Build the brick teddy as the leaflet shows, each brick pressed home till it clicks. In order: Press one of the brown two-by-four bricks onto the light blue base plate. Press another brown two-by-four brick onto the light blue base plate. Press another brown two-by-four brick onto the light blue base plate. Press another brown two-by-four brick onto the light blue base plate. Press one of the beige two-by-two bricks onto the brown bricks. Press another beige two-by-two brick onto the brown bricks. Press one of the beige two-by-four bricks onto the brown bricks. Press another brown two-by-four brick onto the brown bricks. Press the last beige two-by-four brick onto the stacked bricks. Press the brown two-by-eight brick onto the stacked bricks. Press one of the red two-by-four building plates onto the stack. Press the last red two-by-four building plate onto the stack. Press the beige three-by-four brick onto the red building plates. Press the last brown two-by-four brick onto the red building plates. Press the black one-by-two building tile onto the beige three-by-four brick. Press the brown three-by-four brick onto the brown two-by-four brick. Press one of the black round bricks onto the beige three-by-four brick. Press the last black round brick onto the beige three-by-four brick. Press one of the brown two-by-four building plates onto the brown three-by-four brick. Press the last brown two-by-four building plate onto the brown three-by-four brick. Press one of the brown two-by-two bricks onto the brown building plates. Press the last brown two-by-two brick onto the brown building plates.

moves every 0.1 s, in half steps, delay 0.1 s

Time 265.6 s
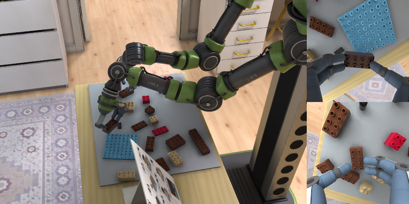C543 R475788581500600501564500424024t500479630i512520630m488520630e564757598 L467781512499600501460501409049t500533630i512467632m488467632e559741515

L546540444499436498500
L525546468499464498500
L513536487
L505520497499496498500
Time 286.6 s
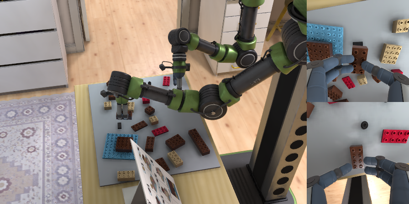C543 R533787579500600500498500600023t500480629i512520631m488520631e610767615 L475780525500600500504500600015t500516629i512484630m488484631e559742506

L481498364
L481502364
L482506366500502500500
L483510372
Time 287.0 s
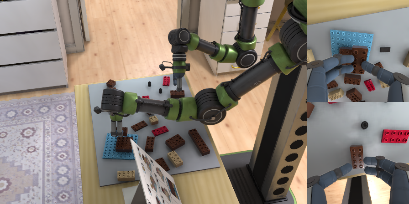C543 R533787579500600500498500600023t500480629i512520631m488520631e610767615 L472781503501600500505500600015t500516629i512484630m488484631e555737496

L488522395
L492534421
L496538455
L499536479
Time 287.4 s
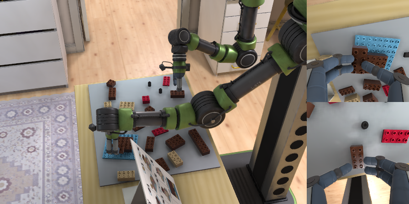C543 R533787579500600500498500600023t500480629i512520631m488520631e610767615 L469786488501600501505499600015t500516629i512484630m488484631e553733489

L501522495
hold
hold
hold
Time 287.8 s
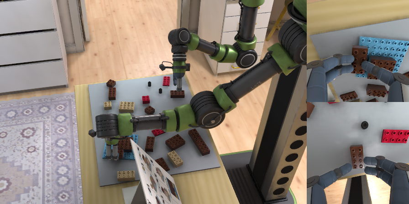C543 R533787579500600500498500600023t500480629i512520631m488520631e610767615 L469789487500600500505500600015t500516629i512484630m488484631e553733489

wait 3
L502498503
hold
hold
L501498502
hold
hold
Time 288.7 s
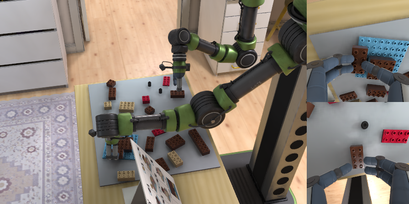C543 R533787579500600500498500600023t500480629i512520631m488520631e610767615 L469789487500600500505500600015t500516629i512484630m488484631e552733489

hold
R501514502 L502500511501502502500
R501528502 L501502518
R501534502500502500500 L501504521
R501532502 L502504515501502502500
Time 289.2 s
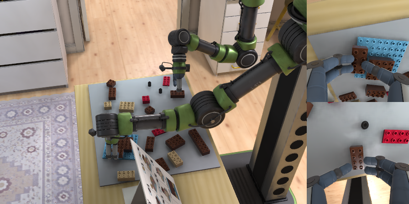C543 R533790579500600500498500600023t500480629i512520631m488520631e611767616 L469789489500600501506499600015t500516629i512484630m488484631e553733490

R501522502 L502506508
R500514500t500504500i500496500m500496500 L502506503
Rt500505500i500495500m500495500 L501506502
Rt500505500i500495500m500495500 L500506500
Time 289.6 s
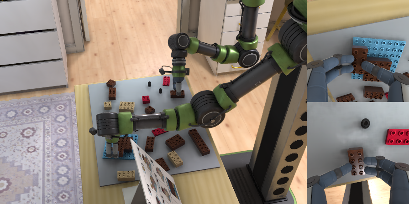C543 R533794579500600500498500600020t500481629i512518631m488518631e612766616 L469791490499600501507499600015t500516629i512484630m488484631e553733490

Rt500499500i500498500m500495500 L503510501
Rt500504498i500497498m500497498 L503514501
L503520501496500500500
Ri500497498m500498498 L503526501488500500500
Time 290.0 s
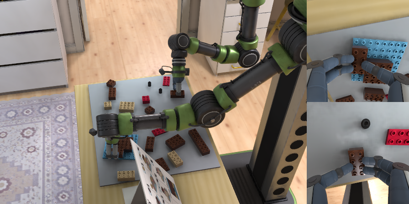C543 R533794579500600500498500600015t500483629i512515630m488515630e612766616 L469792490499600501507499600015t500516629i512484630m488484630e553733490

Rt500504498i500497499m500497499 L503532501484500500500
Ri500496499 L504538502479500501500
Rt500505498m500496499 L504534502472500500500
Rt500506497m500496498 L504534502468500501500
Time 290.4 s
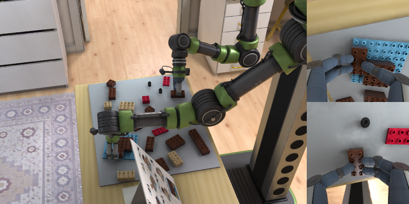C543 R533794579500600500498500600015t500484629i512516630m488515630e612766616 L469793491498600492507508599015t500514626i512482630m488482630e553734493

Ri500495498m500495498 L503532498487500498500
L504530495512500497500
Rt500508496i500494497m500494497 L502530492532500495500
L504528491539500495500
